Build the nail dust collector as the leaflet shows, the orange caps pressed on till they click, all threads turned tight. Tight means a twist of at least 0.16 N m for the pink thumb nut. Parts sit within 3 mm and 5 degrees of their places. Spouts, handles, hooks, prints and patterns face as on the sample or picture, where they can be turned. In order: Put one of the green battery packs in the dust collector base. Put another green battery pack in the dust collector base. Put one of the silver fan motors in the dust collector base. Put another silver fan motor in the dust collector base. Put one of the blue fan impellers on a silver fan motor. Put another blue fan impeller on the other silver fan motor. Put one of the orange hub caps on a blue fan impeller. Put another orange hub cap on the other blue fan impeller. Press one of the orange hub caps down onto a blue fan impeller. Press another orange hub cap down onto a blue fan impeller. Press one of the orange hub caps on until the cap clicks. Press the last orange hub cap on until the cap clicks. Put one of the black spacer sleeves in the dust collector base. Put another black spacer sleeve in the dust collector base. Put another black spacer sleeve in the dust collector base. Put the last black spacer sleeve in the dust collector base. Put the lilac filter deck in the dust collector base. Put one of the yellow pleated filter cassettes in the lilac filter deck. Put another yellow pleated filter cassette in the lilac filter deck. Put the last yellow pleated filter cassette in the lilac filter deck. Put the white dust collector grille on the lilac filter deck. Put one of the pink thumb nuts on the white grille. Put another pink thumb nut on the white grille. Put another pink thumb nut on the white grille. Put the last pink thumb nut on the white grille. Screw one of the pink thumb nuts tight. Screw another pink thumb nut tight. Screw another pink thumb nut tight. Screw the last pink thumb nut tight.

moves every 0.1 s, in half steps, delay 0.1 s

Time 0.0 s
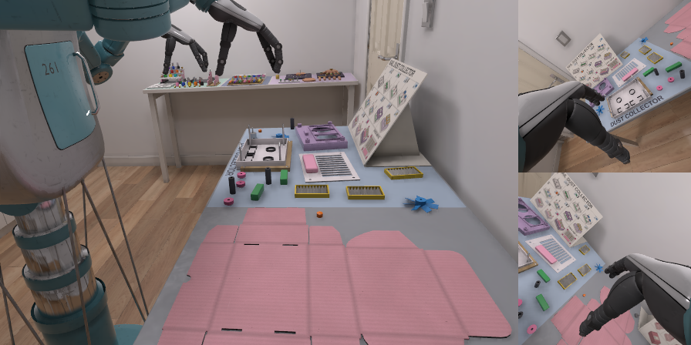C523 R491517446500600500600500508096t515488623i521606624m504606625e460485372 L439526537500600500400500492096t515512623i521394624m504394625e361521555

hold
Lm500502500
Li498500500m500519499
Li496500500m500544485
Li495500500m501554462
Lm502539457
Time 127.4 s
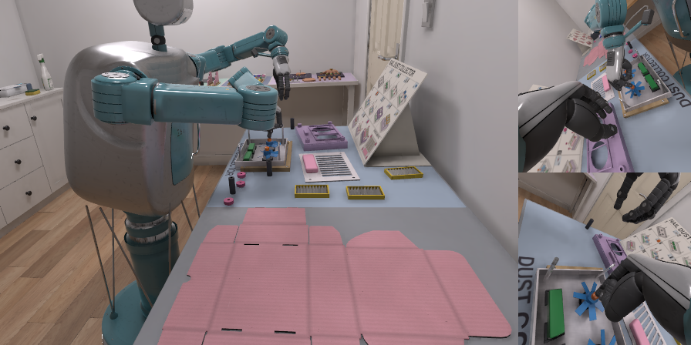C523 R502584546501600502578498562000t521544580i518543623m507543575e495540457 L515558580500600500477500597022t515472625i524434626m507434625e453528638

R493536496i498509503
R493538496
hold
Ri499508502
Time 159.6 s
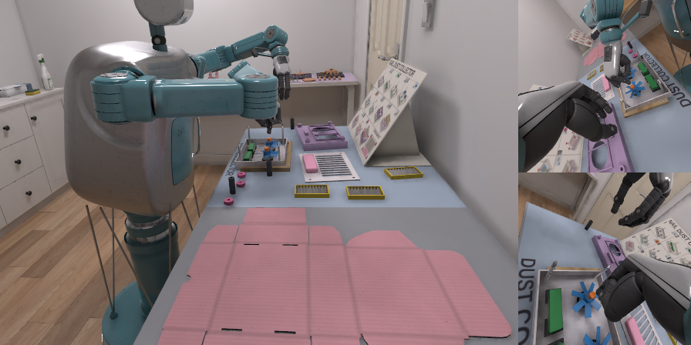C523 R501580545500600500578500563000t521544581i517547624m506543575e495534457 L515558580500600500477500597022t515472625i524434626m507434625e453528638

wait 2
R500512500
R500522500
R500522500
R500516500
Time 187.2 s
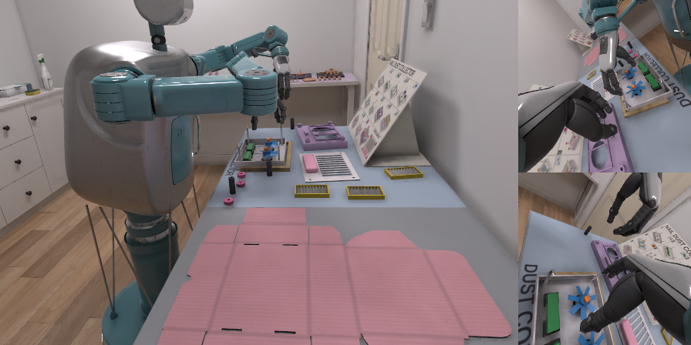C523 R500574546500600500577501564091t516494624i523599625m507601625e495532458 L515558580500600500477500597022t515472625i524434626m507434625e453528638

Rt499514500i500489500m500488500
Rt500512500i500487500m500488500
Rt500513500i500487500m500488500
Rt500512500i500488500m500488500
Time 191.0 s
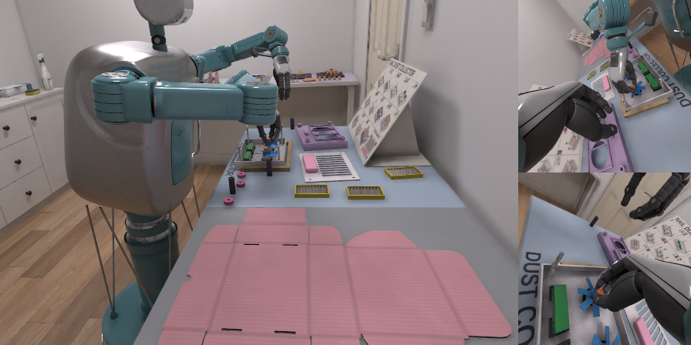C523 R501587545500600500577500564012t515533624i524560625m506560625e495538457 L515558580500600500477500597022t515472625i524434626m507434625e453528638

Ri500496501m500501500
Ri500496500
Ri500494500
Rt500505499i500498499m500498499
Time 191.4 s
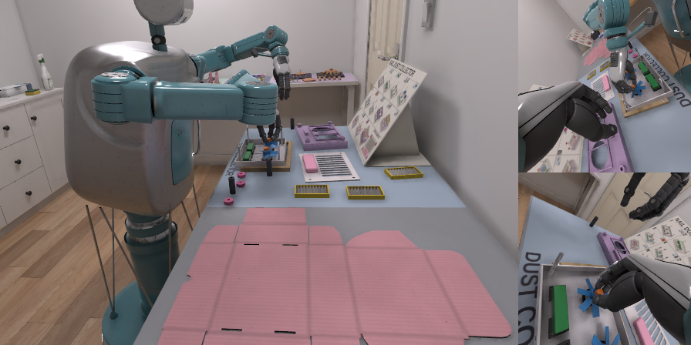C523 R501586546500600500577500564011t515532625i524556626m506560626e495538457 L515558580500600500477500597022t515472625i524434626m507434625e453528638

Rt500507498i499497498m500497498
Rm500497499
Rt500505499
Rt500504499
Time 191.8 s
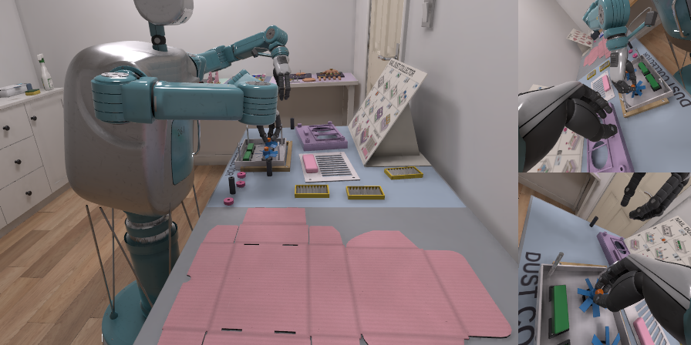C523 R501587546500600500577500564009t515534624i524556625m507560625e495538457 L515558580500600500477500597022t515472625i524434626m507434625e453528638

hold
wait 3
R500496500
R500494500
R500494500
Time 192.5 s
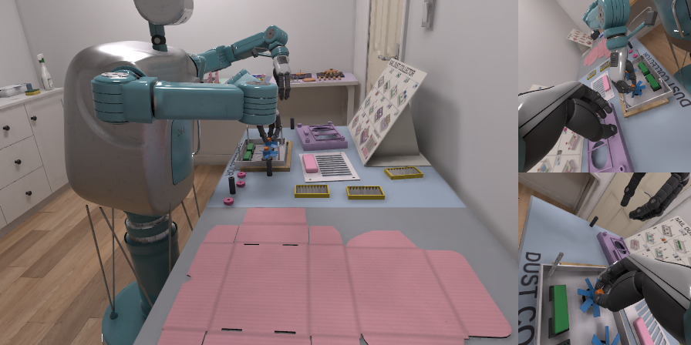C523 R501586545500600499577501564009t515534624i524555625m507560625e495538457 L515558580500600500477500597022t515472625i524434626m507434625e453528638

hold
hold
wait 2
R500504500t501504499i500498499m500496498
R500508500t501503500i500499500m500497499e500496500
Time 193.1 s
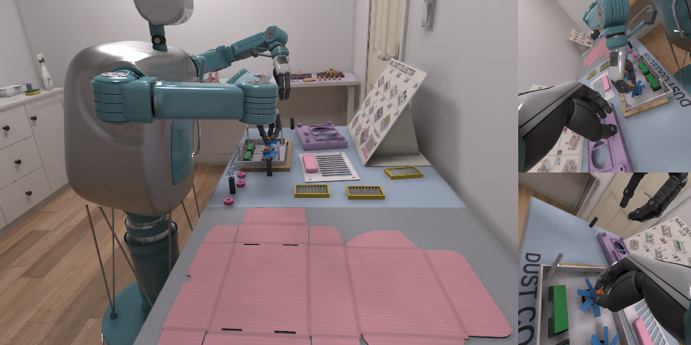C523 R501586545500600500577500564009t515534624i524555625m507560625e495537457 L515558580500600500477500597022t515472625i524434626m507434625e453528638

Rt500501500m500499500
R500504500t500499500i500501500m500501500
Rm500502500
Rt500498500i500503500m500503500
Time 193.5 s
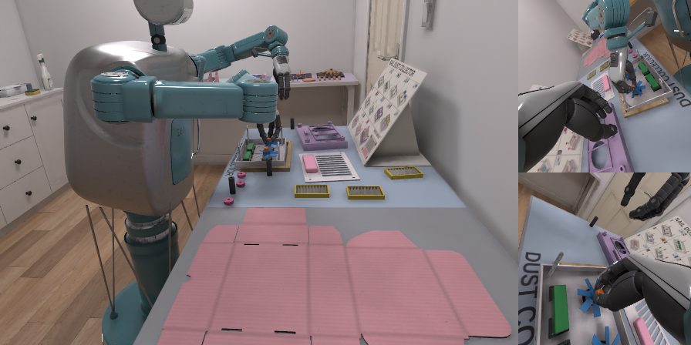C523 R501587546500600500577500564010t515533625i524556625m507560625e495537457 L515558580500600500477500597022t515472625i524434626m507434625e453528638

Rt500497500i500504500m500503500
Rt500495500i500508501m500504500
Ri500511501
Rt500498500i500511501
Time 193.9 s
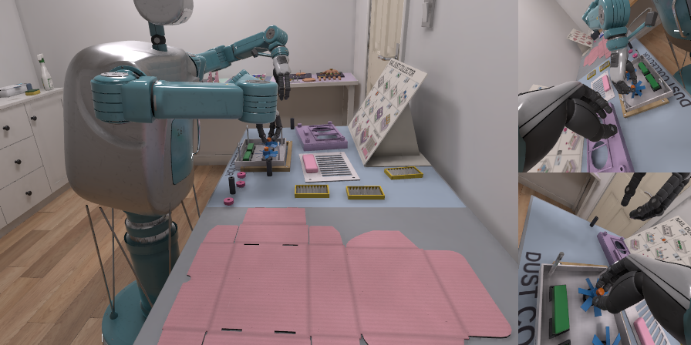C523 R500587546500600500577500564018t515529625i524560625m507564625e495537457 L515558580500600500477500597022t515472625i524434626m507434625e453528638

R500498500i500508500
R499474497i500501500
R498452489t500501500i500497500
R496454457
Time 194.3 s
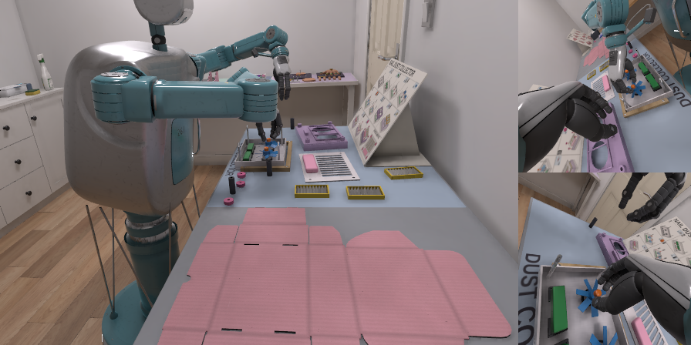C523 R501583545500600500577500564024t515528625i524568625m507565625e495536457 L515558580500600500477500597022t515472625i524434626m507434625e453528638

R493468425t500499500i500499500m500501500
R492484405t500499500e503490409
R490498408e497494411
R491512435
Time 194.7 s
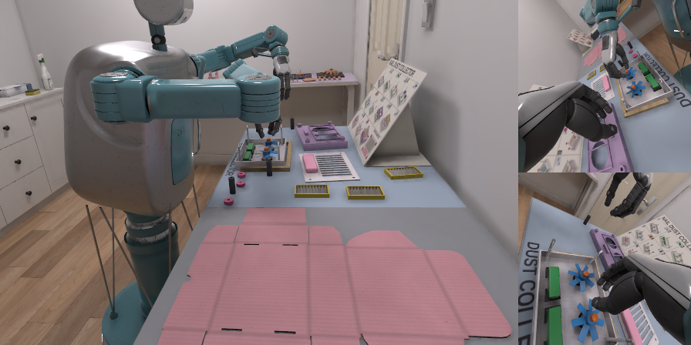C523 R499578529500600500577500564024t515527625i524566625m507566625e496533444 L515558580500600500477500597022t515472625i524434626m507434625e453528638

R496520465
R500516486
hold
R500502500500500500500
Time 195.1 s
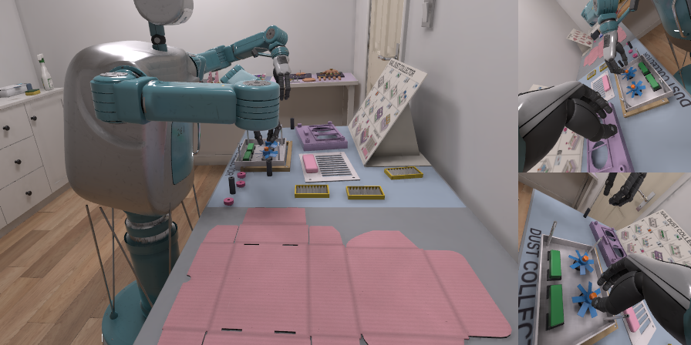C523 R498581522500600500577500564024t515527625i524566625m507566625e495534434 L515558580500600500477500597022t515472625i524434626m507434625e453528638

hold
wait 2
R500512500
R501526498
R501530498
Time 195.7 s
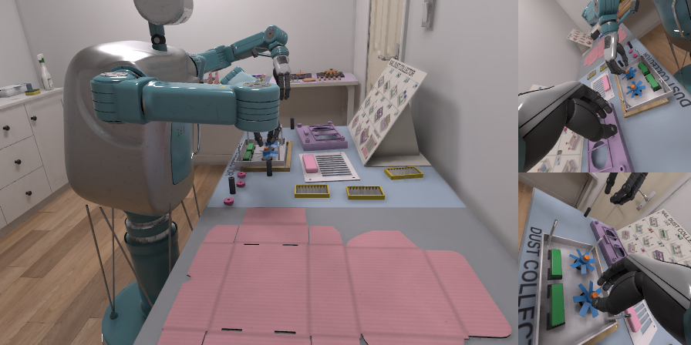C523 R498582522500600500577500564024t515527625i524567625m507566625e495535434 L515558580500600500477500597022t515472625i524434626m507434625e453528638

R501524498
R500512500
hold
hold
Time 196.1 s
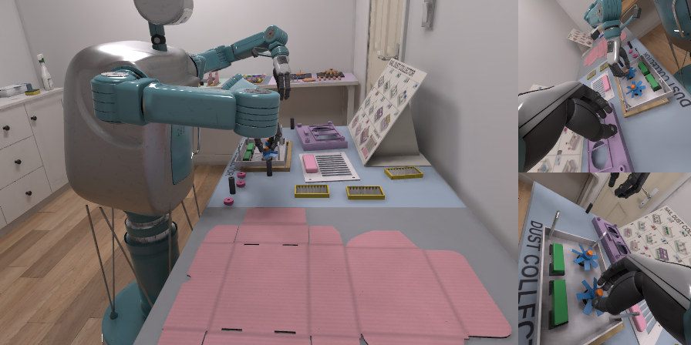C523 R498586522500600500577500564024t515527625i524567625m507566625e495538434 L515558580500600500477500597022t515472625i524434626m507434625e453528638

Rt500506500i500495500m500494500
hold
Rt500505500i500494500m500494500
Rt500505500i500494500m500494500
Rt500505500i500494500m500494500
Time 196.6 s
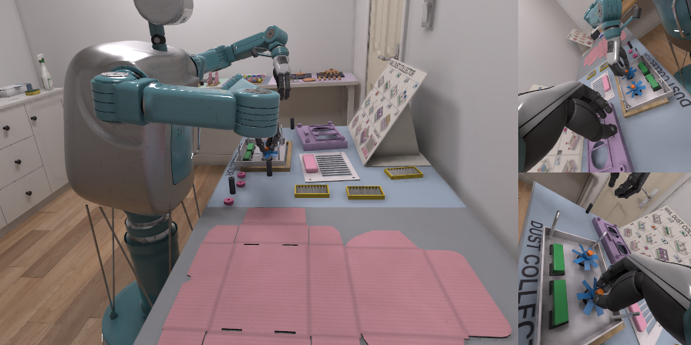C523 R498586522500600500577500564012t515533625i524561626m507560626e495538434 L515558580500600500477500597022t515472625i524434626m507434625e453528638

Rt500500499i500494500m500499500
Rt500500499i500494499m499500498
Rt500506499i500498499m499495498
R498502499t501509498i499499499m499494498
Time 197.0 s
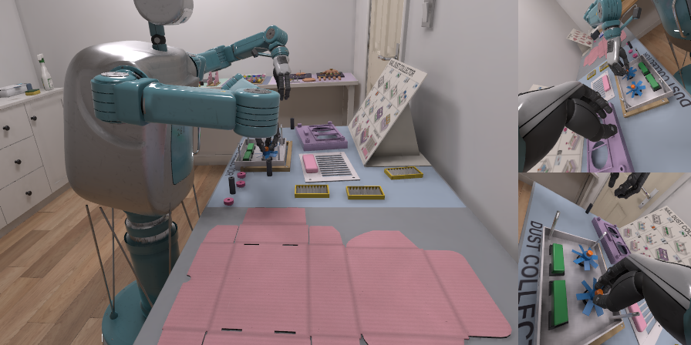C523 R498586522500600500577500564009t515532625i524555626m506559626e495538434 L515558580500600500477500597022t515472625i524434626m507434625e453528638

Rm500495499
Rt501507498i499498499
Rm500494498
Ri499497499
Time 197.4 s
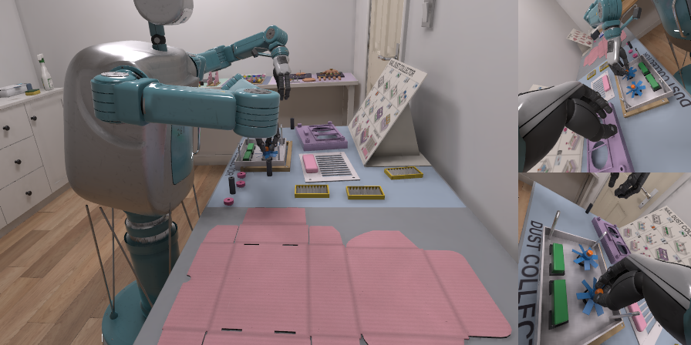C523 R498586522500600500577500564008t515535625i524557626m506559627e495538434 L515558580500600500477500597022t515472625i524434626m507434625e453528638

Rm500493497
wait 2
R499498502
R499494502
R500494500
hold
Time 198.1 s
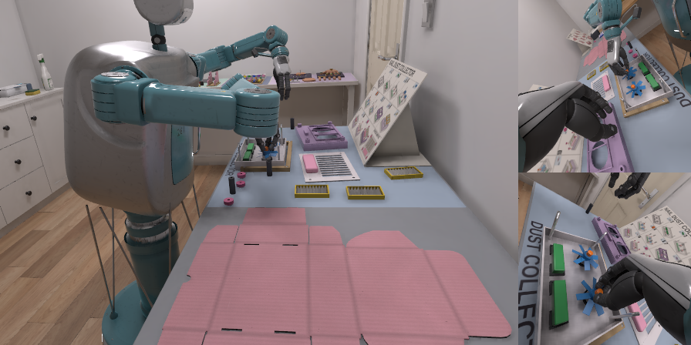C523 R498586522500600500577500564008t515534625i524557626m507559627e495538434 L515558580500600500477500597022t515472625i524434626m507434625e453528638

hold
hold
hold
R500502500
R500506500t500505499m499494498
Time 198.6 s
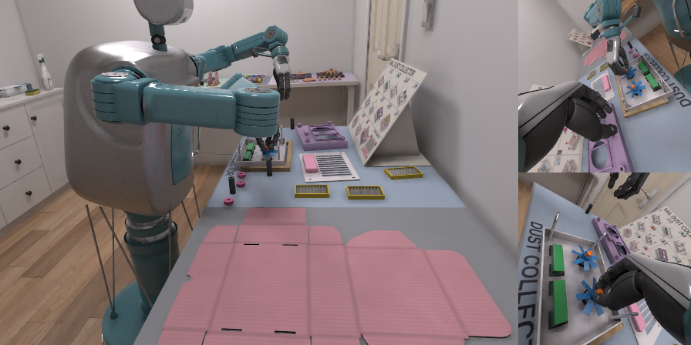C523 R498586522500600500577500564008t515534625i524557626m507559627e495538434 L515558580500600500477500597022t515472625i524434626m507434625e453528638

R500508500t500502500i500499500m500498499
Rt500499500i500501500m500501500
Rt500499500i500502500m500502500
Rt500498500i500503500m500503500
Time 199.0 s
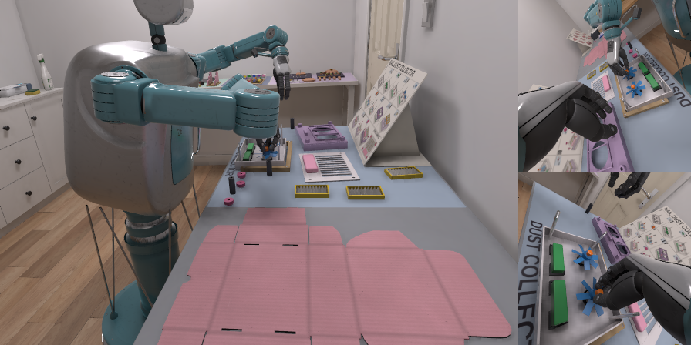C523 R498586522500600500577500564010t515533625i524557626m507559626e495538434 L515558580500600500477500597022t515472625i524434626m507434625e453528638

Rt500498500i500503500m500503500
R500502500t500494500i500508500m500506500
Rt501493499i500509500m500505499
Ri500506500m500503499
Rt500500499i500501500
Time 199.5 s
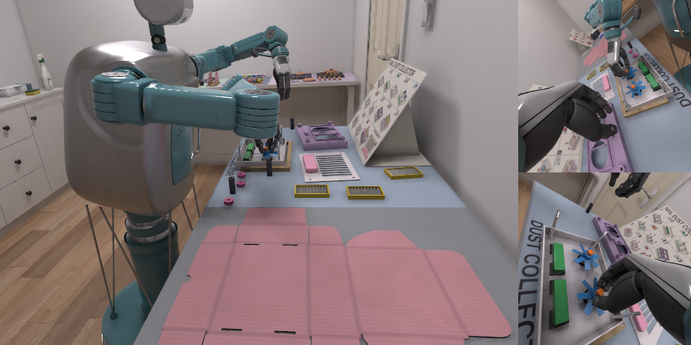C523 R498587522500600500577500564022t515528625i524564625m507565626e495538434 L515558580500600500477500597022t515472625i524434626m507434625e453528638

R500486500t500502500 L497504486t500503500i500497500m500497500
R500462500 L494508461
R499438490 L489514431
R500422474e499448476 L484518409500498500500
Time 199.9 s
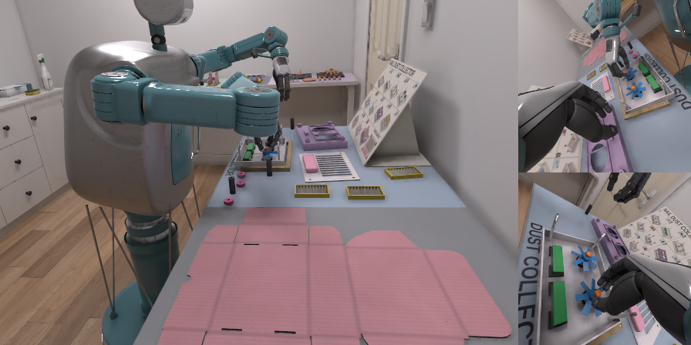C523 R498583522500600500577500564023t515528624i524566625m507566625e495537434 L515559577500600500477500597026t515474625i524432626m507432625e454529638

R499432450e492452450 L483520397
R498458421m500499500 L481520391
R499480400 L481522391
R499486393 L481522391498498499500
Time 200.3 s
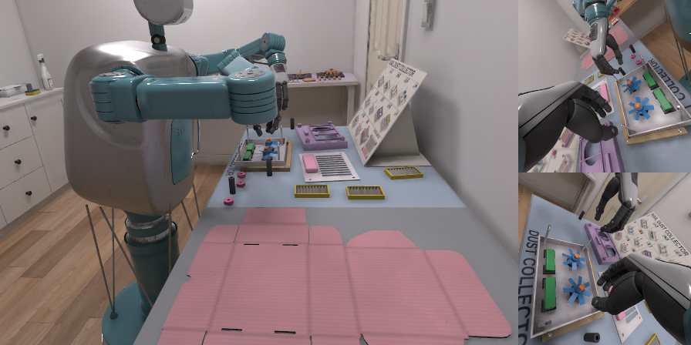C523 R498570512500600500577500564022t515528624i524565625m507566625e493528424 L511563556500600501476499597028t515475625i524432626m507432625e465532634

R497488394 L480520393
R497488396 L482520394499498502500e580518437
R498488395 L482522394499498502500e580516426
R498488395 L482522394e577518416
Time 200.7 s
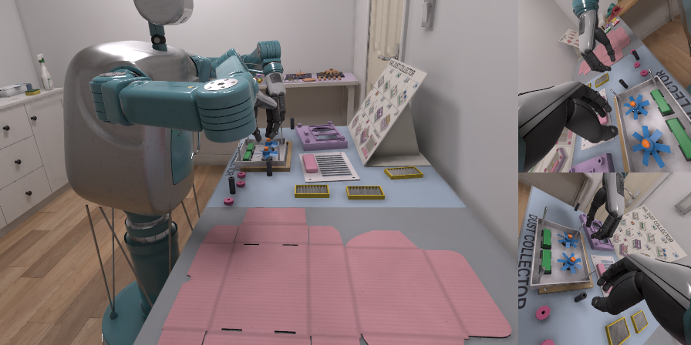C523 R498567489500600500577500564022t515528624i524565625m507565625e481529400 L507568533500600500475500597028t515475625i524432626m507432625e482537623

R498486395 L480520393498498499500e571520410
R498486395 L482520394e564518403
R498486395 L482522394500498500500e556516396
R498488395 L482522394
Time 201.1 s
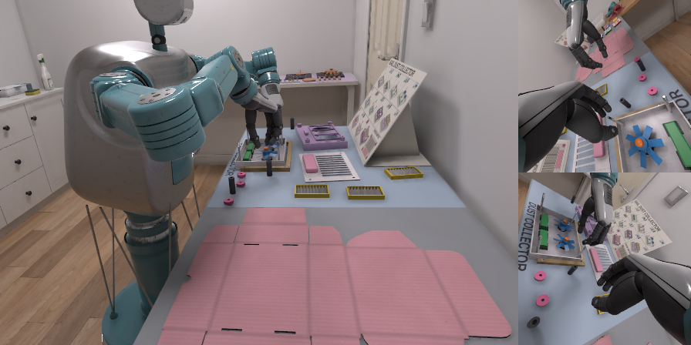C523 R497565467500600500577500564022t515528624i524565625m507565625e460528381 L504572510500600500473500596028t515475625i524432626m507432625e498541604

R499488393 L482520394498498499500
R499488393 L483520399
R498486395 L487524420
R498486395 L491528451
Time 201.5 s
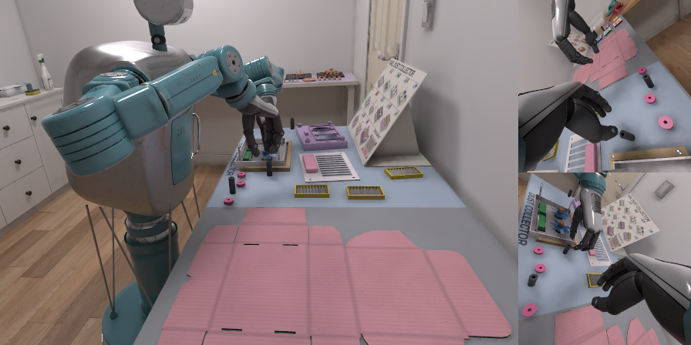C523 R497562444500600500577500564022t515528624i524565625m507565625e436528372 L500577488500600500472500596028t515475625i524432626m507432625e506545581

R499488397 L494526480
R500488403 L499514494
R499490419
R498492440
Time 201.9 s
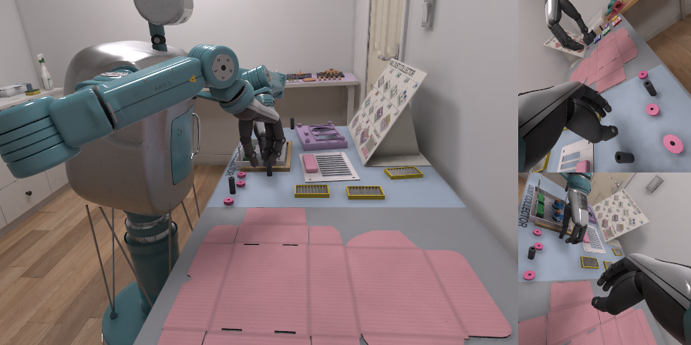C523 R496559423500600500577500564022t515528624i524565625m507565625e419527370 L499582481500600500472500596028t515475625i524432626m507432625e506548575

R499496464
R501498484
hold
hold
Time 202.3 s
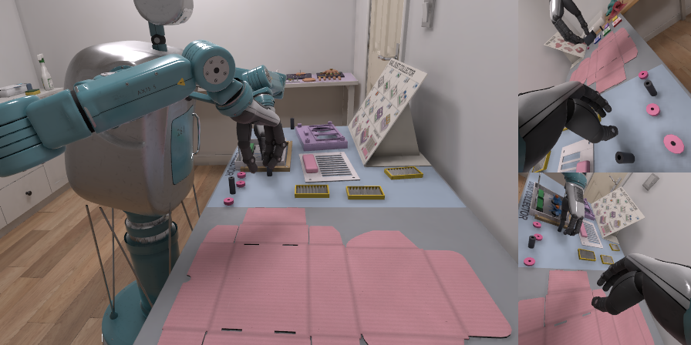C523 R496558414500600500577500564022t515528624i524565625m507565625e415526370 L499582481500600500472500596028t515475625i524432626m507432625e506548575

hold
L502488515500496500500
L503478533500494500500
L503484554500490500500
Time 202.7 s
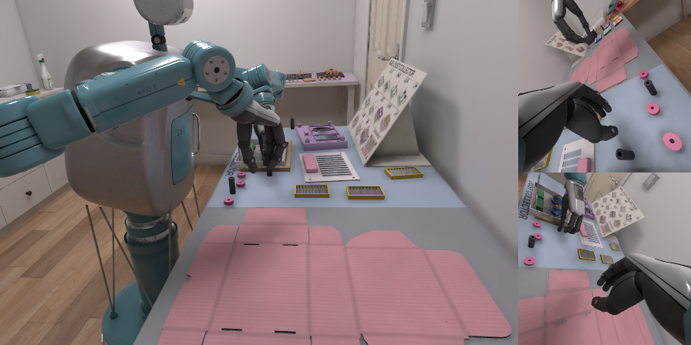C523 R496558414500600500577500564022t515528624i524565625m507565625e415526370 L499580483501600500471500596028t515475625i524432626m507432625e506547576

L504496564500488500500
L505512553502490501500
L502520530
L501516510
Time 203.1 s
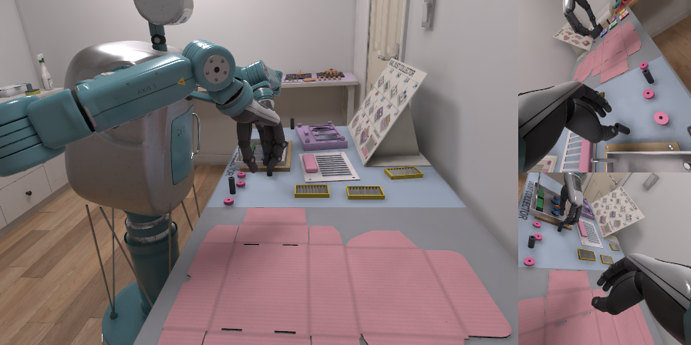C523 R496558414500600500577500564022t515528624i524565625m507565625e415526370 L500580495500600500464500593028t515475625i524432626m507432625e504547587

L501506503
hold
hold
hold
L500518500e498504503
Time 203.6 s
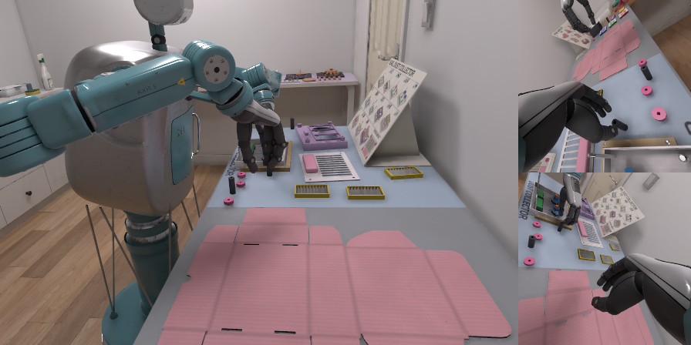C523 R496558414500600500577500564022t515528624i524565625m507565625e415526370 L500581495500600500464500593028t515475625i524432626m507432625e503548588

L503534499e494514506
L503538499e492520505
L502532501t501496500i500504500m500503500e492518505
L500520500t501493500i500506500m500505500e495510504
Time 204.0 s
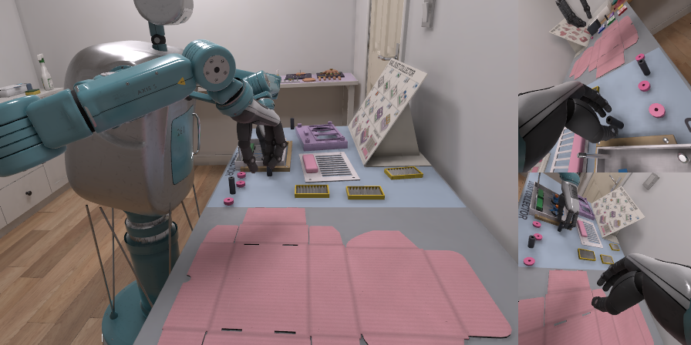C523 R496558414500600500577500564022t515528624i524565625m507565625e415526370 L500588495500600501464500593028t515475625i524432626m507432625e502550589

Li500506500m500505500e499504502
L500502500t500495500i500506500m500505500
Lt500495500i500506500m500505500
Lt500495500i500506500m500505500
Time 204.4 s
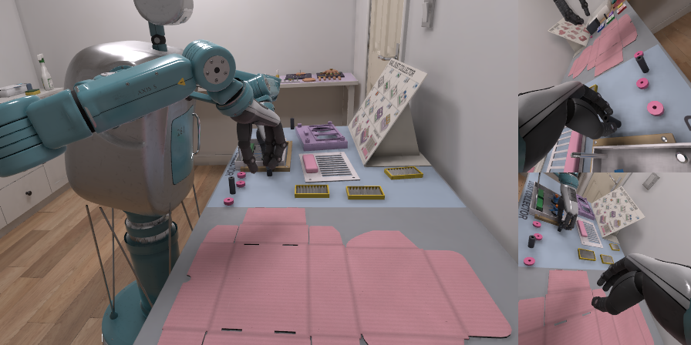C523 R496558414500600500577500564022t515528624i524565625m507565625e415526370 L500590495500600500464500593014t515467625i524439626m507438625e501552589

Lt500495500i500507500m500506500
Lt500497499i500502499m500501499
Lt500493497i499503498m499502498
Lt501491497m499502498
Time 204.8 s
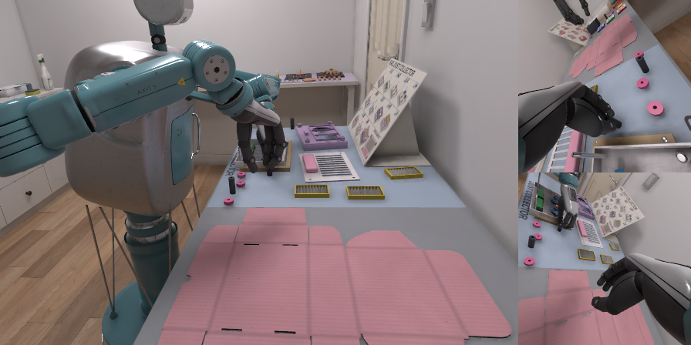C523 R496558414500600500577500564022t515528624i524565625m507565625e415526370 L500590495500600500464500593009t515466625i524443626m507441626e501552590

L500488500i499504499m500504499
L500468500m500504499
L500444500500498500500
L500426500
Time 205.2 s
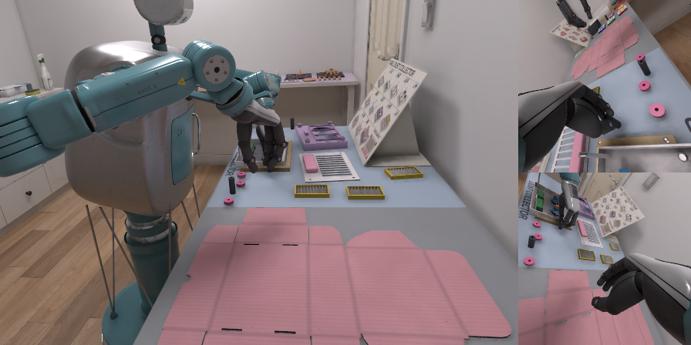C523 R496558414500600500577500564022t515528624i524565625m507565625e415526370 L500585495500600500464500593007t515464624i524443626m506441626e502550589

L505420510500496500500
L517426530
L527442548500496500500
L531456555500494500500
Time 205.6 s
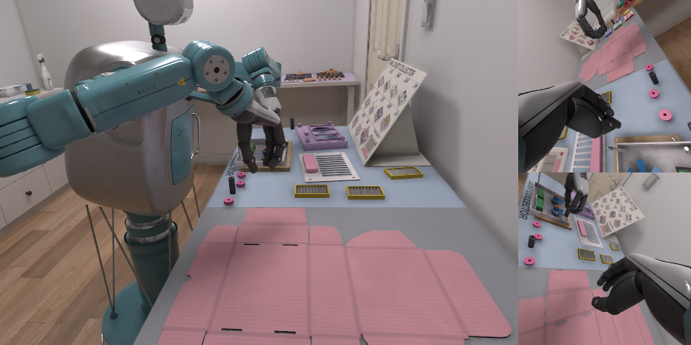C523 R496558414500600500577500564022t515528624i524565625m507565625e415526370 L502569500500600500462500592007t515464624i524443626m506441625e504541590

L528476546
L518500531500498500500
L509512515500498500500
hold
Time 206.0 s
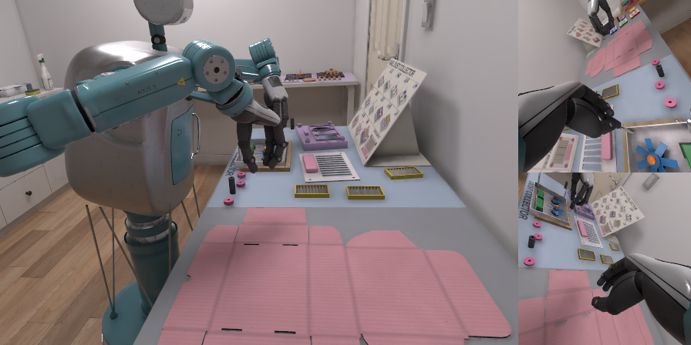C523 R496558414500600500577500564022t515528624i524565625m507565625e415526370 L507566508501600500459500591007t515464624i524443626m506441625e500538599

L502502501
hold
hold
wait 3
L499506502494500501500t502493498i499505498
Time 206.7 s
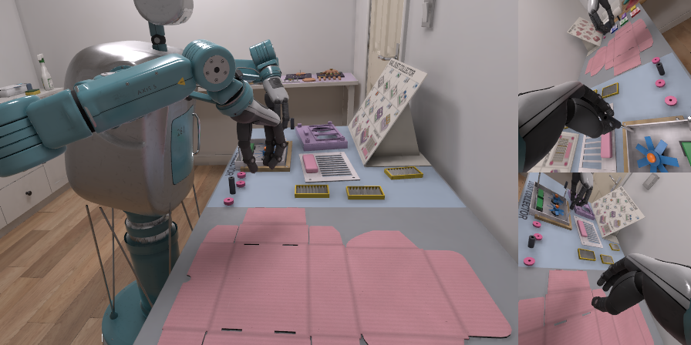C523 R496558414500600500577500564022t515528624i524565625m507565625e415526370 L508566508501600500459500591007t515464624i524443626m506441625e500539600

L500510504490500501500
L500514504492500502500
L502514501
hold
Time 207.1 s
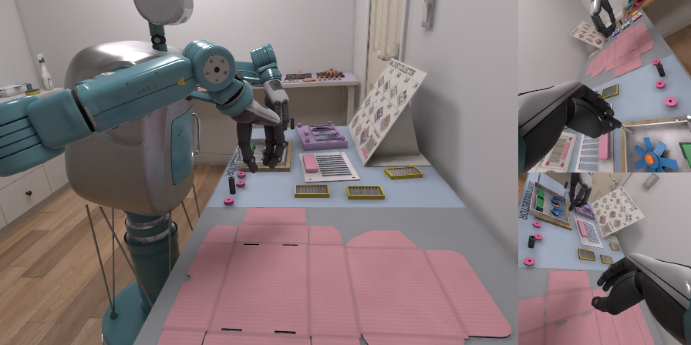C523 R496558414500600500577500564022t515528624i524565625m507565625e415526370 L508569509500600495458504591007t515465624i524443626m506441625e498541603

L500504500
hold
hold
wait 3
L498510499502500497500
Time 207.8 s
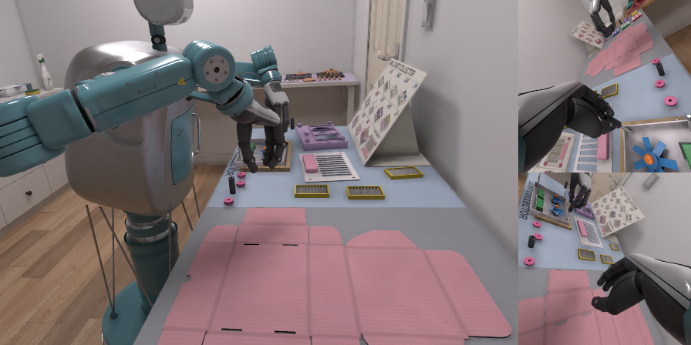C523 R496558414500600500577500564022t515528624i524565625m507565625e415526370 L508570509499600495459504591007t515465624i524443626m506441625e498542603

L498520499
L498532499504500498500e499508502
L500542500
L500548500500500500500
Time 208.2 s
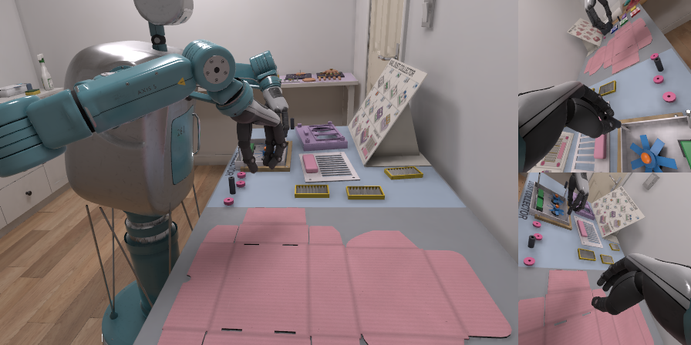C523 R496558414500600500577500564022t515528624i524565625m507565625e415526370 L507575509501600497459503591007t515465624i524443626m506441625e498543603

L500548500
L500542500
L500536500
L500530500
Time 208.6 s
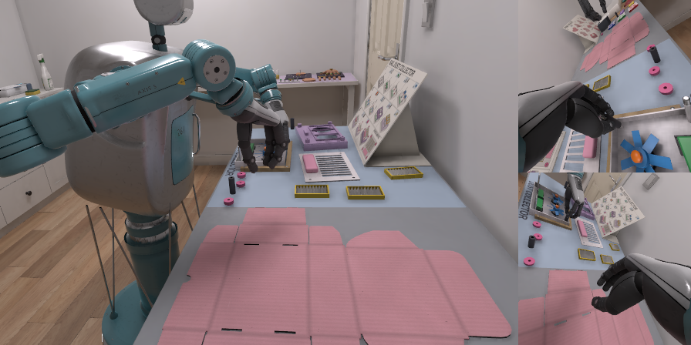C523 R496558414500600500577500564022t515528624i524565625m507565625e415526370 L507584509501600497459503591007t515465624i524443626m506441625e496549604

L500524500
hold
L500504500
Lt503493498
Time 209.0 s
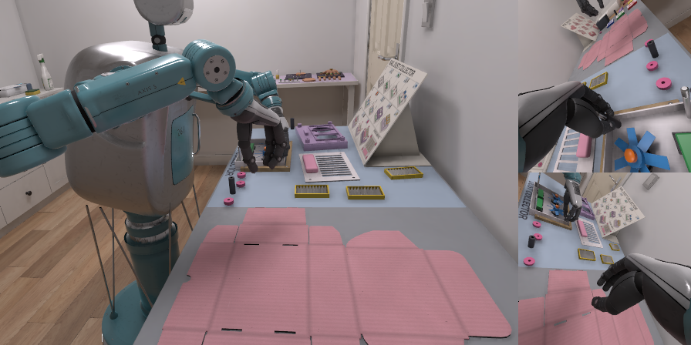C523 R496558414500600500577500564022t515528624i524565625m507565625e415526370 L507588509501600497459503591007t515465624i524443626m506441625e494551604

hold
hold
Lt501496499i499503499m500502499
L500498500t499500500i500501500m500499500
